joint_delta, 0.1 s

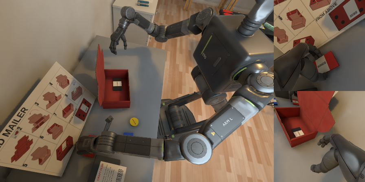R joints 34 37 -3 96 67 -93 -11, 493 -293 897, -14 22 -97, 85 53 0, 69, tips 14 5 125, 24 88 126, 6 89 125, -10 40 66, -22 39 59. L joints 71 30 -76 48 74 -40 1, 688 260 775, 2 0 -100, -96 28 -2, 51, tips 15 -9 124, 24 -75 125, 6 -75 126, -10 -40 61, -21 -40 55. Torso joints 267. Base. Camera 554 431 1503, -17 -54 -83, -98 15 10

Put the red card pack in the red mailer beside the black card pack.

R500500501501500500501499t500500500i500500500r500500499l500500500 L503508500515494497511485t501490500i499503499m500502499r500500498l500501499 B500500500
